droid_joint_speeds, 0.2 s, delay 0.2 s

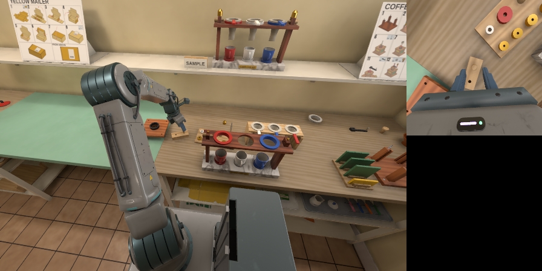R joints 59 37 -26 98 4 40 54, 135 -556 938, -19 -18 -97, -70 71 1, 38. Torso joints 520. Base. Head -83 46. Camera -67 70 1533, 8 -69 -72, -99 -12 0

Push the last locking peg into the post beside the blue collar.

[0.04, 0.11, 0.03, 0.02, 0.04, -0.12, -0.02, 0.65, 0.000, 0.000, 0.000, 0.00, 0.00, 0.00]
